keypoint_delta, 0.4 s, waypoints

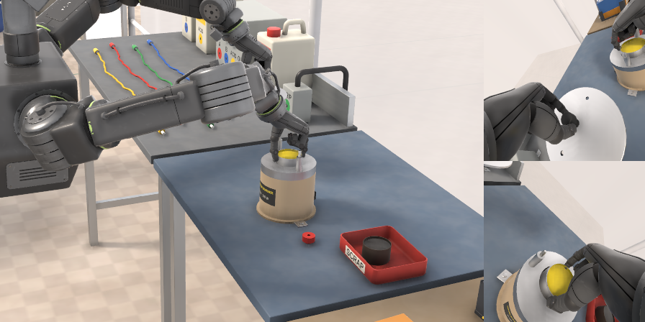R 119 701 1587, 0 100 1, 92 0 38, 34, tips 12 8 104, 13 71 105, 6 38 52, -9 35 47, -18 35 43. L 50 620 1820, 0 100 0, -99 0 13, 8, tips 13 -25 104, 13 -53 105, 6 -38 53, -9 -36 47, -18 -35 43. Base. Camera 836, 1 41 91, 100 -2 0

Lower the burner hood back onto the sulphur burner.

R499493500504500502496500499t500499500i500500500m500500500r500500500l500500500 L508498469508500499493500501t501485495i502515494m500500500r500500500l500500500 B500500500
